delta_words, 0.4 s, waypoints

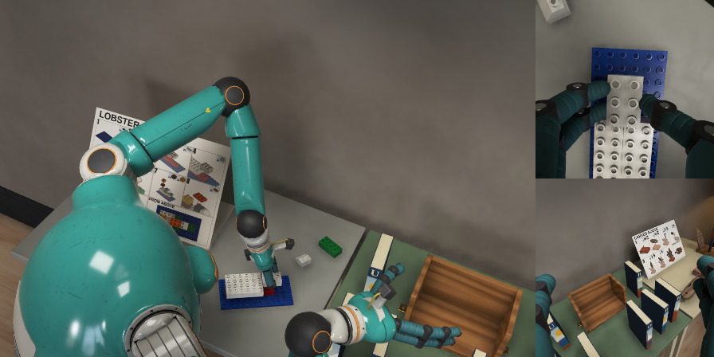R 314 903 683, 86 21 46, 46 4 -89, 126, tips 0 -75 146, 12 74 147, -12 74 147. L 91 1374 1103, 26 96 10, 13 7 -99, 25, tips 0 21 144, 12 -21 146, -12 -21 146. Base. Camera 1439, 4 68 73, 100 -6 0

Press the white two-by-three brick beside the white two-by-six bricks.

R right 0 tipaway 0 L left 1 down 13 tipaway 0 close 15t500469484i500526489m500526489 B499500500
